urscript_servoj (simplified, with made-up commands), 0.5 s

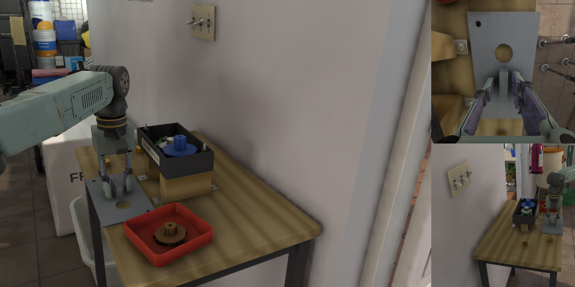R joints 85 101 -83 124 -77 90 144, 591 -146 805, 0 0 -100, -97 26 0, 34. Torso joints 555. Camera 263 -825 1214, 63 67 -38, 74 -67 3
servoj([1.4859, 1.7580, -1.4484, 2.1640, -1.3470, 1.5654, 2.5193])
rq_move(183)
set_torso([0.555])

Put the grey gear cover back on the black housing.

servoj([1.4881, 1.7580, -1.4477, 2.1673, -1.3467, 1.5652, 2.5205])
rq_move(236)
